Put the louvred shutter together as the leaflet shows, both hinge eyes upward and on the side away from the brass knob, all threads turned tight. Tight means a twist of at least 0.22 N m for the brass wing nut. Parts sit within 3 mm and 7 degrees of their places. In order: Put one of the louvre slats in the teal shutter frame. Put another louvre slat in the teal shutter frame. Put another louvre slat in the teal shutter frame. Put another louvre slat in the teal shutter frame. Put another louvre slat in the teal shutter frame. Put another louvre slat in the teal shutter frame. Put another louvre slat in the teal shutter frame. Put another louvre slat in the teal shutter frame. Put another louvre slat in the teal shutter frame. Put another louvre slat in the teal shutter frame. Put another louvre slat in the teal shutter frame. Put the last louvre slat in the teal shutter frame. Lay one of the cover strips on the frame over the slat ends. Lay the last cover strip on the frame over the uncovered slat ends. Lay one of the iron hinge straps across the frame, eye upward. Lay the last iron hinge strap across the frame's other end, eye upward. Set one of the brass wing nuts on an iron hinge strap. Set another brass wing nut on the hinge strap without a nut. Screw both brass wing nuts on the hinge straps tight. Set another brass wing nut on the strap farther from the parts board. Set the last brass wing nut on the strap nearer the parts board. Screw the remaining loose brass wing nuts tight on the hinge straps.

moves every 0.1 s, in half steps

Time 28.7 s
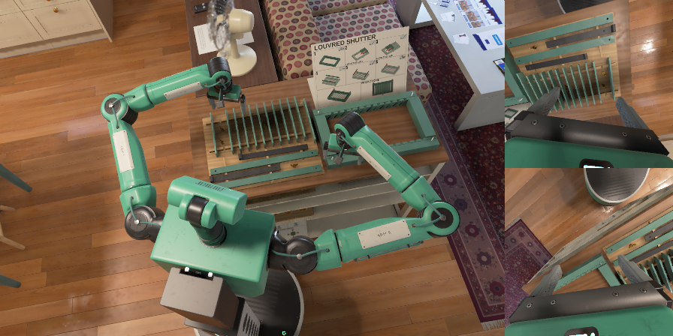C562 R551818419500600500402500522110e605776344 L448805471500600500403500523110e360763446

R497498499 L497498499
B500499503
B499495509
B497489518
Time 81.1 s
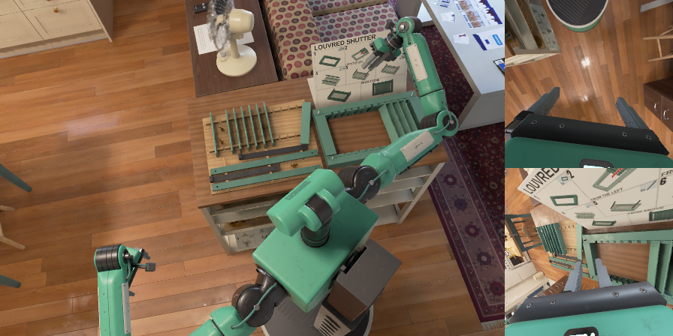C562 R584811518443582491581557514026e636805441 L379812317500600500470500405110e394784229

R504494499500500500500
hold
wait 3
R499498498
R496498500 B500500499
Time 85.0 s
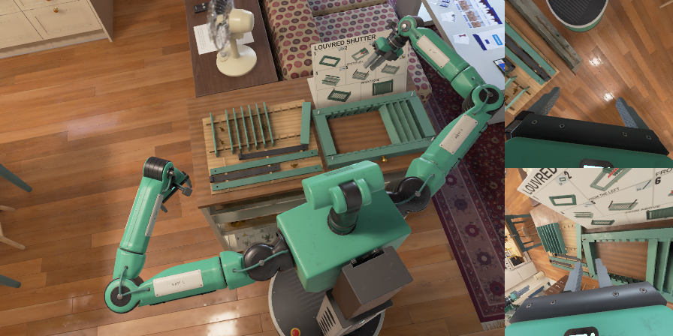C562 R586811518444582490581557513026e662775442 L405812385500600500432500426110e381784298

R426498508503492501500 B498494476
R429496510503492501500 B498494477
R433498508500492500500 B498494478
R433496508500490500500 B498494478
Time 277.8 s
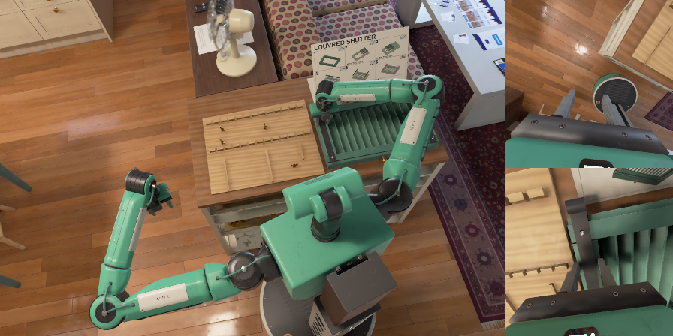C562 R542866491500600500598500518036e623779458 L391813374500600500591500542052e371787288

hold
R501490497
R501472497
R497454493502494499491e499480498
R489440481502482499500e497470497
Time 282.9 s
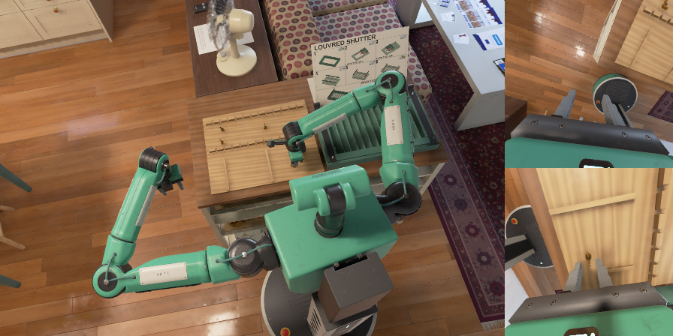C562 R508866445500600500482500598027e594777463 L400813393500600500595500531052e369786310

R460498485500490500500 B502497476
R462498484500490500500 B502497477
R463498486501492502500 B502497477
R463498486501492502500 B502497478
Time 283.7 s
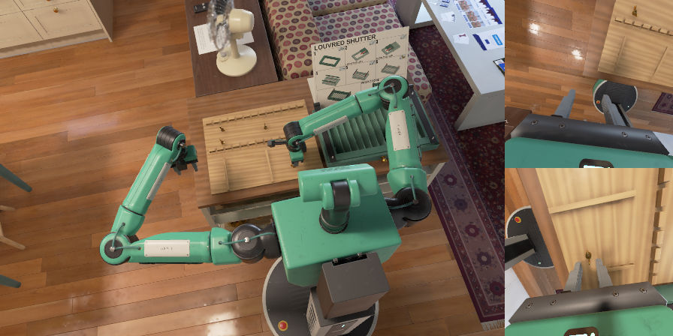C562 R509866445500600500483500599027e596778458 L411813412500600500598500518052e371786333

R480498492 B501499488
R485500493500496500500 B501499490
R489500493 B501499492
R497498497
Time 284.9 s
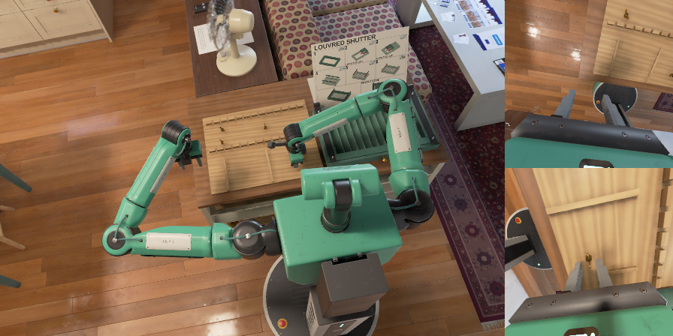C562 R509870444500600500483500599027e595780457 L415813416500600500599500515052e371786339

R499534498
R499528498
R501522497
hold
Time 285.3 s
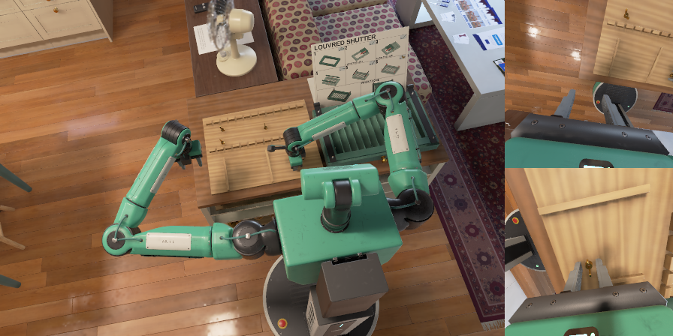C562 R508876444500600500483500599027e594785458 L415813416500600500599500515052e371786339

hold
R501498497
R501500497500502500473
hold
hold
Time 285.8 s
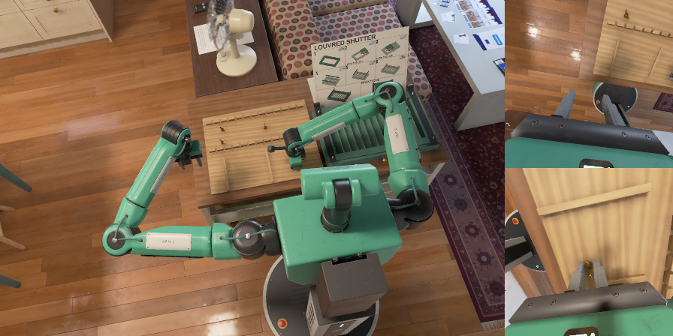C562 R508876444500600500484500599014e594785458 L415813416500600500599500515052e371786339

hold
hold
hold
R502478499
R504456499
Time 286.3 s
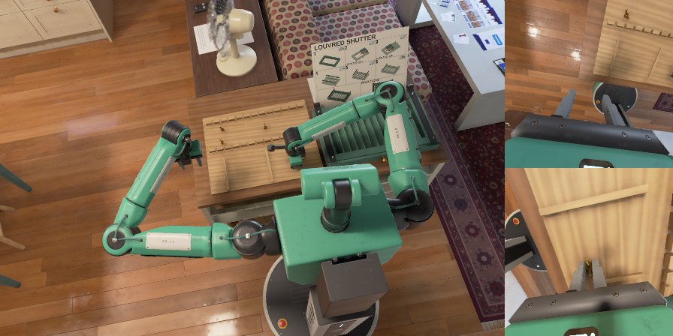C562 R508873444500600500484500599014e594784458 L415813417500600500599500515052e371786339

R507428502
R515412505500498500500
R534422517
R559450531498498501500e565468491
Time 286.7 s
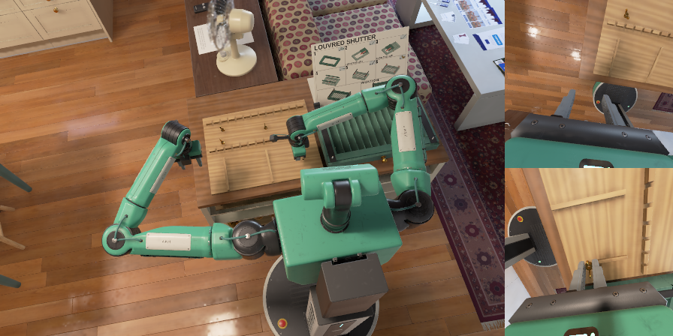C562 R513858447500600500483500599014e600775457 L415813416500600500599500515052e371786339

R584474548498496501500
R602490560500496500500
R610500561500496500500
R610500561500496500500
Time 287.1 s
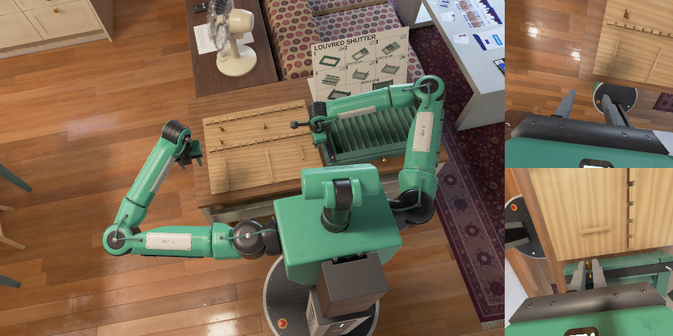C562 R534856460499600500480500598014e622774453 L415813417500600500599500515052e371786339

R609498562500496500500e592502468
R609498564500496500500 L502500499500500500475
R609498564500496500500 L505508513500496500500
R609498564502496499500 L508518533500490500500
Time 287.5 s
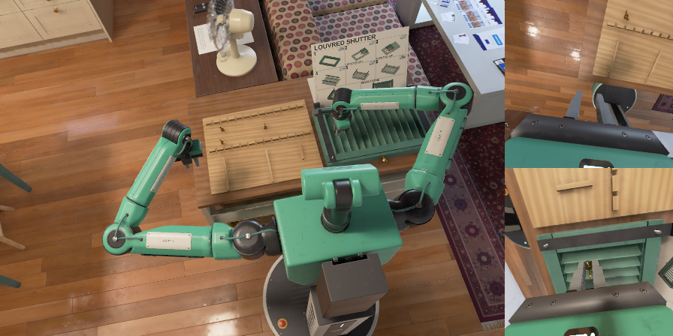C562 R558856474499600499477500597014e641775445 L415815419500600500599500517027e371787340

R607500564502496499500e563508464 L513534563501484502500
R609500564500494500500e555506464 L517550585501478502500
R609498564e548508467 L520558599500474500500
R609498564500496500500e544510469 L520562604500472500500
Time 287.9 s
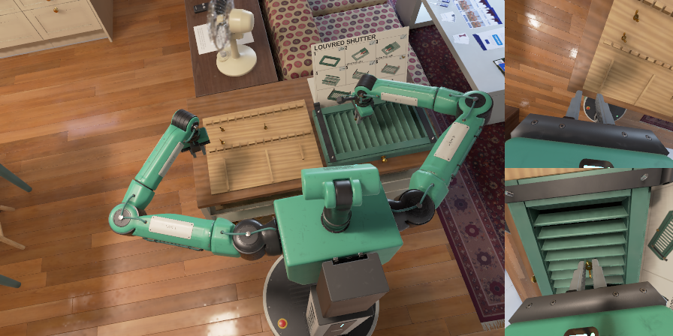C562 R581856488499600499474500597014e654777437 L418825437500600499594500533027e373788355

R607498563502496499500e533508475 L520562604501472502500
R607498563502496499500 L520562604503472501500
R609498562502496499500 L518562604503472501500
R609498562500496500500 L518560604503470501500
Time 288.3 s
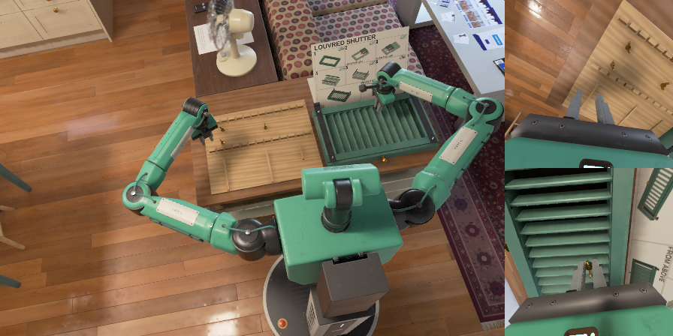C562 R604856502499600500471500596014e662779431 L422839460500600499585500552027e379791375

R607498564500496500500 L520562606503470501500
R607498564502496499500e499506503 L518562604503472501500e551520590
R607498563502496499500 L517562603503474501500
R607496563502496499500 L516560601503474501500
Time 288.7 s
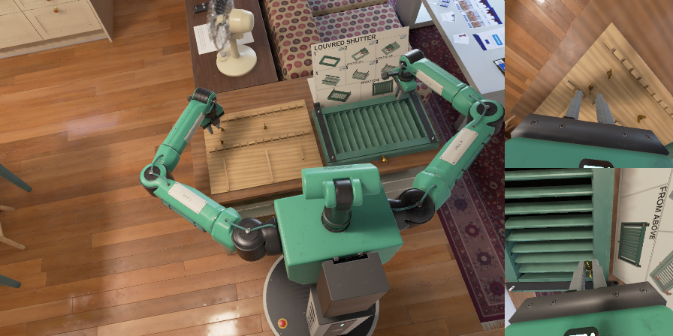C562 R627856516499600499468500595014e663781430 L426852482500600499573501568027e389796394

R596498556502496499500 L516562582502478499500
R580498547502496499500 L510558560503482501500
R554498531 L504546535503488501500
R530494519 L502532512
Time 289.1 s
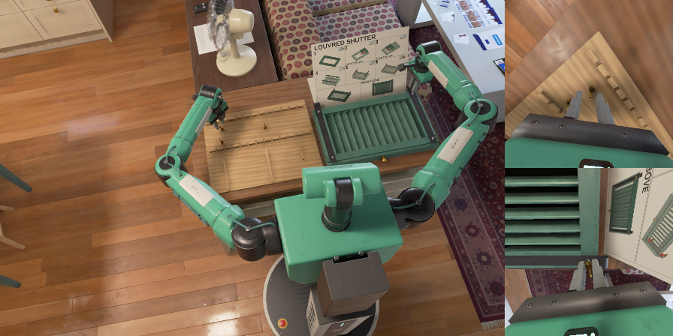C562 R643856525499600500466500594013e660784433 L428864494500600499565501576027e399802405

R514496508 L500516500
hold
L497498499
hold
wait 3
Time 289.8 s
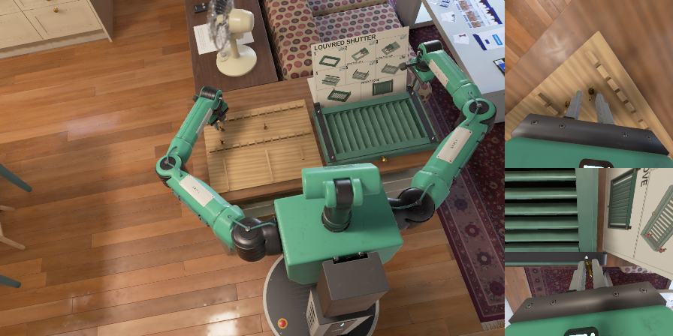C562 R644856526500600500466500594013e659784434 L428865494500600500565500576027e399803405

hold
R497496497
R494496496 L497498499
hold
R499496496
hold
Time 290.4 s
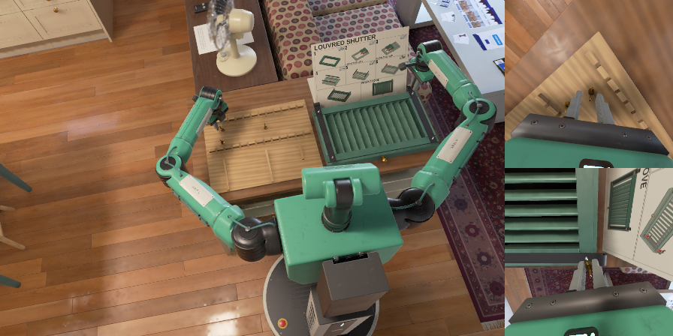C562 R643856525500600500466500594013e659784434 L428865494500600500565500576027e399803405

hold
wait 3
L506510498500506500500
L511522500499512498500
L511532500499512498500
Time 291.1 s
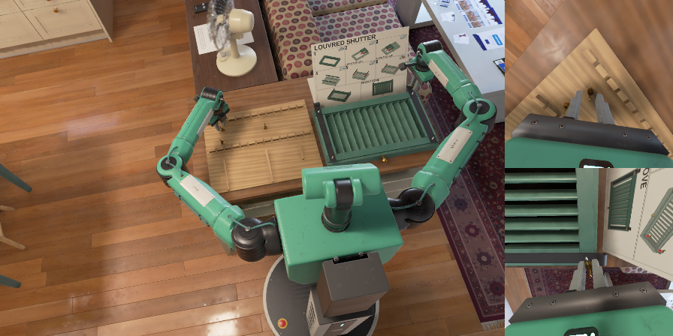C562 R643856525500600500466500594013e659784434 L429868495500600500568500573027e400804406

L506532498500508500500
L503528497
L501520497
L499510498
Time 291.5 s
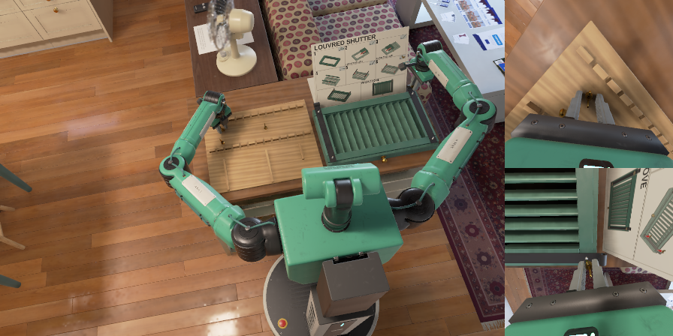C562 R643856525500600500466500594013e659784434 L430874495500600499571500571027e401806406

hold
hold
L499498498500500500473
hold
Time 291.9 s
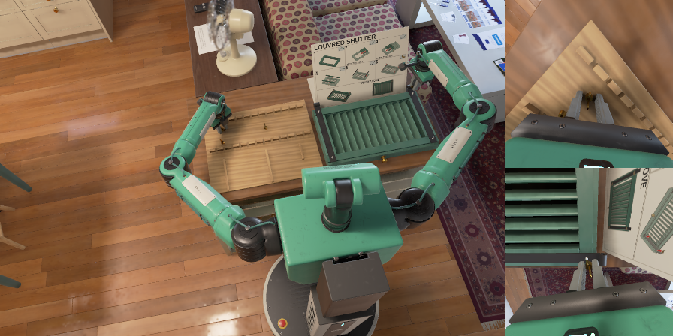C562 R643856525500600500466500594013e659784434 L430874495500600500571500571016e401807406

hold
hold
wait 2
L499480498
L499458498
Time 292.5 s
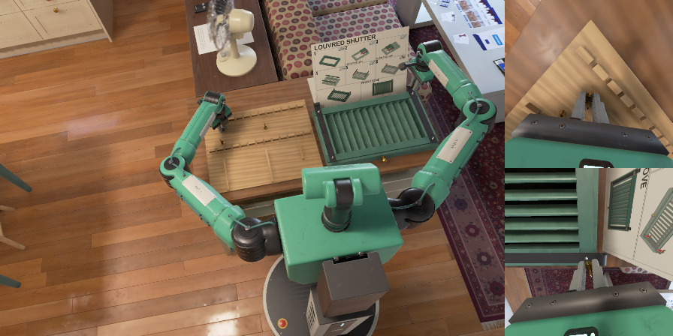C562 R643856525500600500466500594013e659784434 L430873495500600499571500571014e401806406

L504428499
L512412498
L532422501500498500500
L557446504
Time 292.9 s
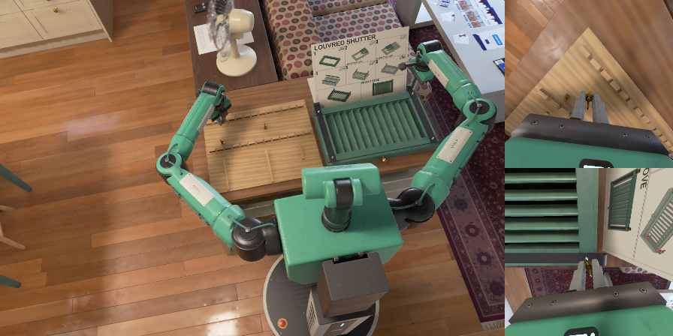C562 R643855525500600500466500594013e659784434 L433858495500600500570500571014e401800407

L589472509500498500500
L609490512500496500500
L620498513500496500500
L622498512500496500500e568498551
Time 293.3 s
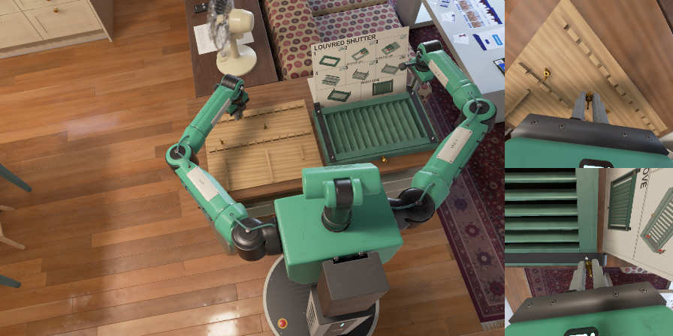C562 R643856525500600500466500594013e659784434 L455854498500600499569501573014e410799415

L621498510500496500500
L619496511501496497500
L619498511501496497500
L620498513500496500500
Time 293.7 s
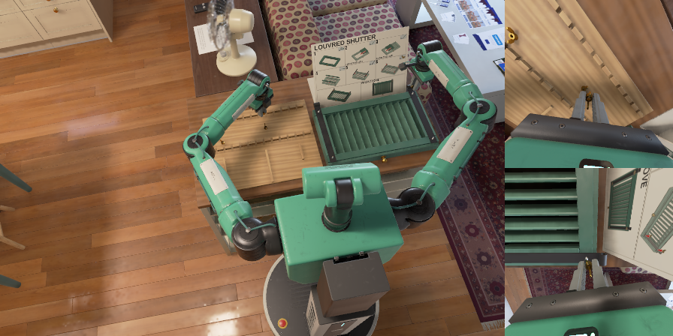C562 R643856525500600500466500594013e659784434 L481854501500600499566500575014e425799425

L622498512500496500500
L621498510502496499500
L619498511502496499500
L619498511502496499500
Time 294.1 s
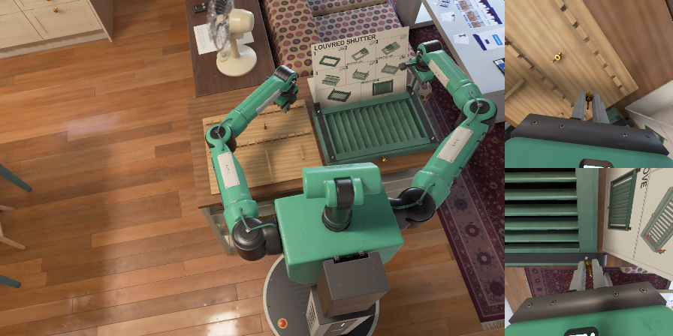C562 R643856525500600500466500594013e659784434 L507854504500600499564501577014e445799433

L619498511502496499500
L615498510502496499500
L603498508500496500500
L586498506500496500500
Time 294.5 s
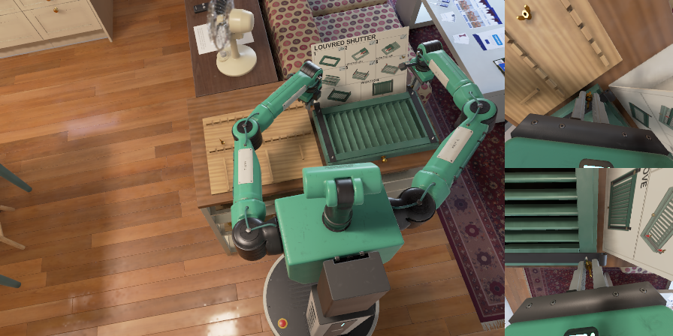C562 R644856525500600500466500594013e659784434 L532854506500600499562501579014e469798436

L559496504
L535496502
L513498500
L503498497502500499500
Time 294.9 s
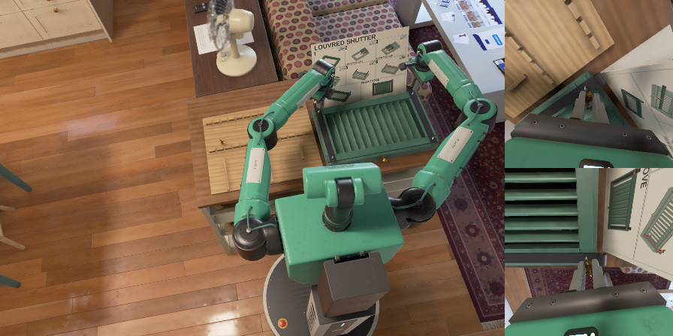C562 R643856525500600500466500594013e659783434 L541854507500600499561501579014e480797436

hold
hold
hold
hold
hold
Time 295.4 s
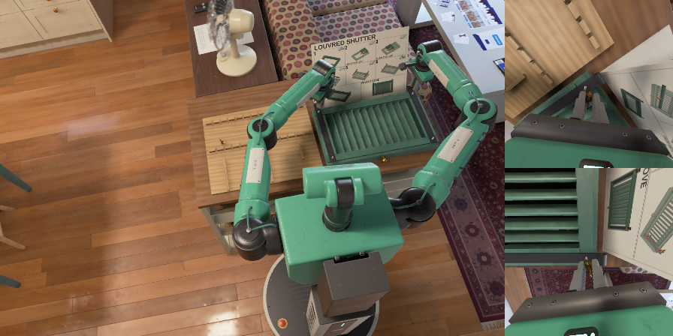C562 R643856525500600500466500594013e659784434 L541854507500600500561500579014e480797436

R500510494 L493510494
R503522490 L492522490
R505524490 L492524490
R504520492500494500500 L493518492500494500500
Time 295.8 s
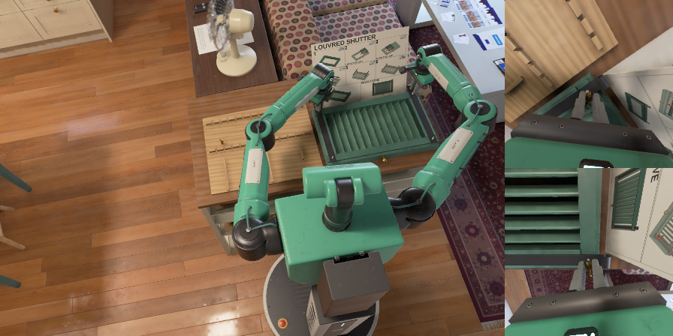C562 R644860524500600500465500594013e660785433 L540859506500600500560500580014e478800436

R502514493502468499500 L495512493500468500500
R500508496502440499500 L496508495500440500500
R499502498503424501500 L498506494502424499500
R497502499503416501500e492506507 L499504496502416499500
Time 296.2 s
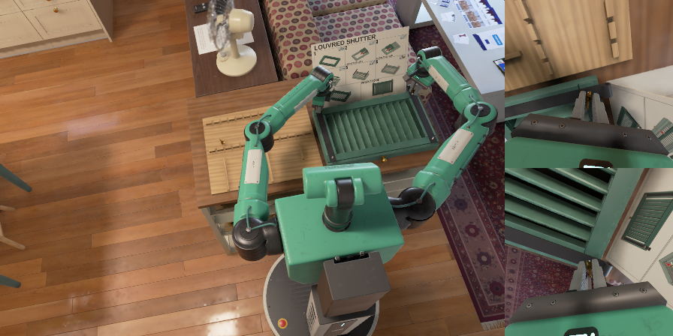C562 R645862524499600501428499570013e661787433 L540861506500600500520500598014e477801436

R499502496503414501500 L497504497500412500500
R499504496502412499500 L497504499500412500500
R499506498503412501500 L499506498501412502500
R499504498503418501500 L497506499503416501500
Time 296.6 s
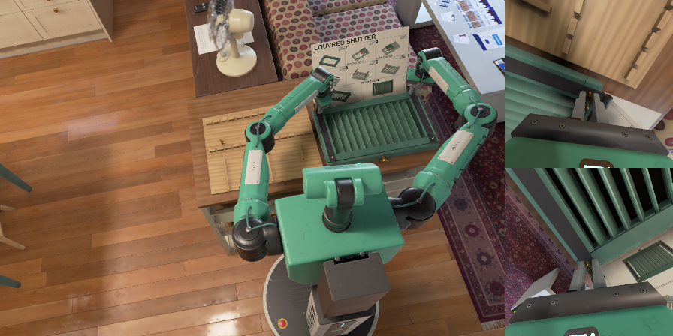C562 R645864524498600501401498513013e661788433 L540862506500600500457499590014e477802436

R499504498502448499500 L497508499502446499500
R499504498502480499500 L497504497
hold
L496500500
hold
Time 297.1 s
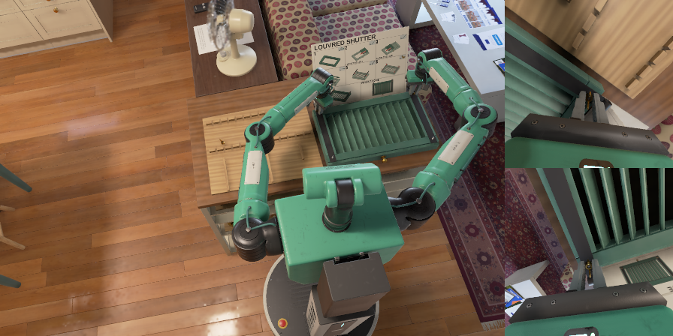C562 R645864524498600501400498497013e661789432 L540863506500600501443500582014e477803436

hold
R499502498497550499500e490496508 L496502500501550502500e508502499
R499502498497600499500 L497502497498600501500
R499500498495622498500 L497502497498622501500
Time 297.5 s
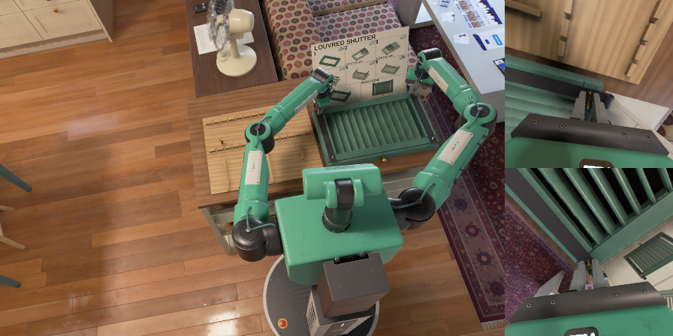C562 R645864524499600501409498541013e661788433 L540863506501600500485500599014e477803436

R499500498495624498500 L497500497500622500500
R497500499497626497500 L497500497500626500500
R497498499497626499500e488492509 L497500497498626501500
R499498498497624499500 L497498497498624501500
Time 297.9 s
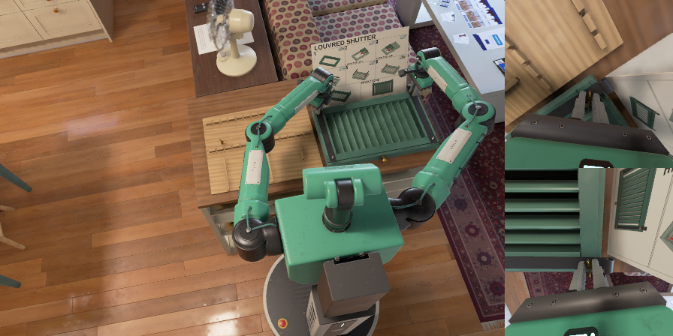C562 R645864524499600500476500597013e659787434 L540863506500600499568500573014e478802436

R499498498497624499500 L497498497500622500500
R499498498497622497500 L497498497500622500500
R499498498497622497500 L497498497498622501500
R499498498496624500500 L495498498498624501500
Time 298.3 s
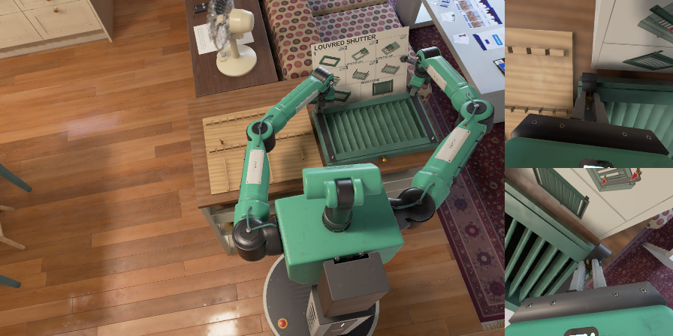C562 R645864524499600498561502579013e659786435 L540863506499600498600501493014e479801436

R499498498497622499500e488498513 L495498498500622500500
R499498498497622497500 L495498498500622500500
R499498498497622497500 L495498498498622501500
R499498498497622499500 L495498498498622501500
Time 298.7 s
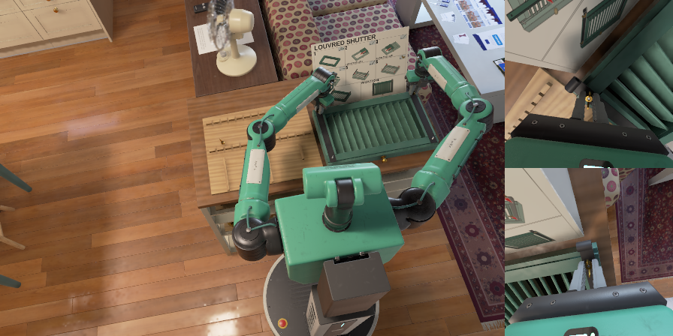C562 R645864524498600498599502513013e658785435 L540863506498600499566500424014e479800436

R499498498497622499500e491496510 L495498498498624501500
R499498498495620498500 L495498498498622501500
R499498498495622498500 L495498498498622501500
R499498498497622497500 L496498500498622501500
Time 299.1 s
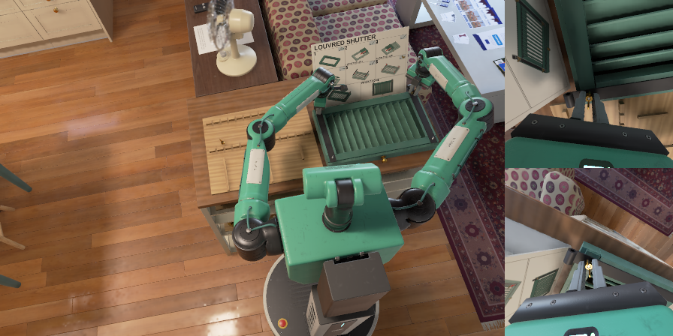C562 R645864524496600498564501423013e658783435 L540863506498600500471499404014e479800436

R499498498497622497500 L496498500498624501500
R499498498497622499500 L497498499498622501500
R499498498496622500500e491490505 L499498496499622498500
R499498498496622500500 L499498496497622499500
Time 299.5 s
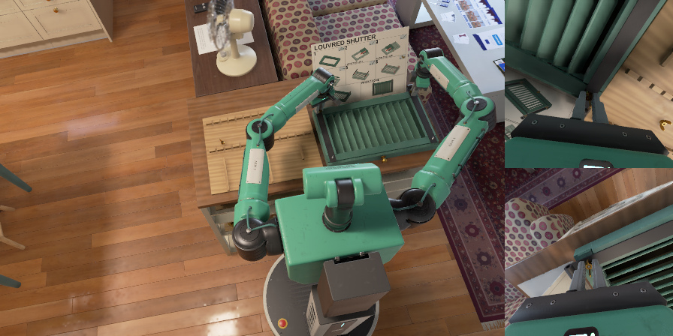C562 R645864524496600500480499402013e658781434 L540863506499600501407499463013e478799436

R499498498495622498500e495506504 L497498497498622501500
R499498498497622497500 L496498495498622501500
R499498496497614499500 L496498495498614501500
R499498498497574499500 L496498495498574501500
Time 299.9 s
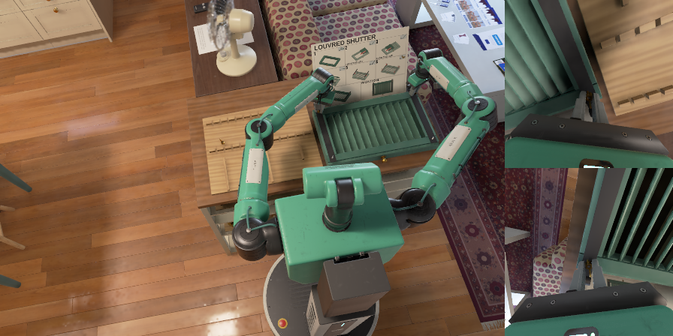C562 R645864524497600502414498449013e659781434 L540863506500600501410499545013e477799436

hold
R499498498500504500500 L494498496501504502500
hold
hold
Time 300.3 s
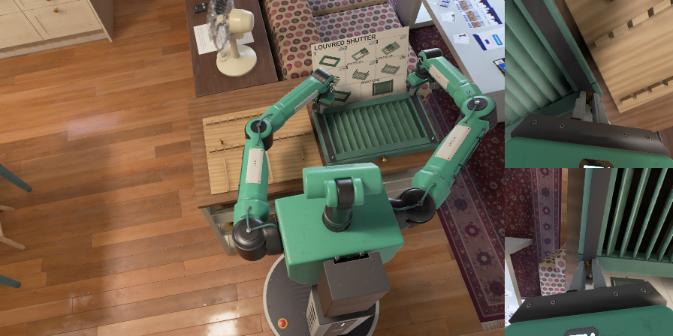C562 R645864524497600501411498454013e659781434 L540863506500600502413499549013e477799436

R499490498500500500526 L494488496499498503526
R499482498500492500500 L494482496499490503500
R497480499502450499500 L497480497500450500500
R497490497504404500500 L499492496502406499500
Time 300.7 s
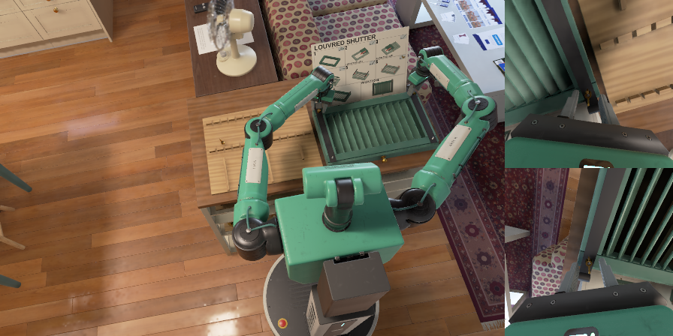C562 R644862524497600501425498434039e659780434 L539861506499600501404499527039e477798436

R497496497504382500500 L499498496502382499500
R499498498504378500500 L499500496503378501500
R499496496504378500500e492508507 L499498496500378500500
R499498496504376500500 L497496497502378499500
